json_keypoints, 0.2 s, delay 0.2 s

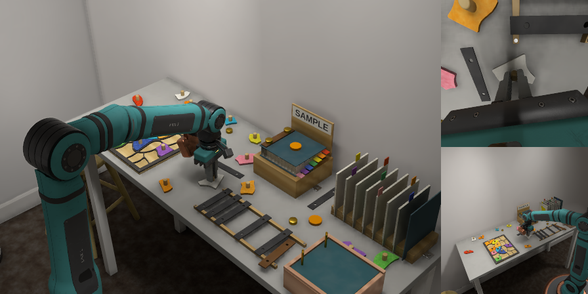R 615 67 25, 0 0 -100, -98 -17 0, 13. Base. Camera -379 -1063 1212, 55 60 -58, 72 -70 -4
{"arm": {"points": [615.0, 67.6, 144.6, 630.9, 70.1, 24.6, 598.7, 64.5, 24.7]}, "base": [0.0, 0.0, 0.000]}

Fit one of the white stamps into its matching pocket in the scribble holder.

{"arm": {"points": [614.1, 71.5, 161.3, 624.7, 73.0, 41.4, 604.6, 69.7, 41.3]}, "base": [0.0, 0.1, 0.000]}
